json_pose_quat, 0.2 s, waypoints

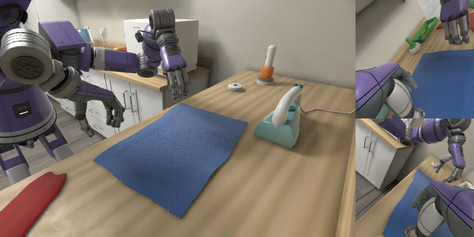R 478 76 110, 0 2 -100, -11 99 2, 43, tips 15 18 124, 21 76 125, 4 77 125, -12 77 122. L 514 313 142, 7 7 -100, -84 54 -2, 45, tips 15 -17 124, 21 -76 125, 4 -77 125, -12 -77 122. Camera 907 -120 371, -57 66 -49, 76 65 -1
{"right": {"position": [0.478, 0.076, 0.110], "rotation": [0.000, -0.053, 0.999, 0.008], "gripper": 0.043, "thumb": [0.015, 0.018, 0.124], "index": [0.021, 0.076, 0.125], "middle": [0.004, 0.077, 0.125], "ring": [-0.012, 0.077, 0.122]}, "left": {"position": [0.514, 0.313, 0.142], "rotation": [0.048, -0.480, 0.876, 0.013], "gripper": 0.045, "thumb": [0.015, -0.017, 0.124], "index": [0.021, -0.076, 0.125], "middle": [0.004, -0.077, 0.125], "ring": [-0.012, -0.077, 0.122]}}

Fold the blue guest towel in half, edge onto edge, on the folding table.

{"right": {"position": [0.479, 0.076, 0.106], "rotation": [0.001, -0.053, 0.999, 0.008], "gripper": 0.044, "thumb": [0.015, 0.020, 0.124], "index": [0.021, 0.074, 0.125], "middle": [0.004, 0.076, 0.125], "ring": [-0.012, 0.076, 0.122]}, "left": {"position": [0.549, 0.275, 0.125], "rotation": [0.061, -0.422, 0.905, 0.011], "thumb": [0.015, -0.018, 0.124], "index": [0.021, -0.075, 0.125], "middle": [0.004, -0.076, 0.125], "ring": [-0.012, -0.076, 0.122]}}
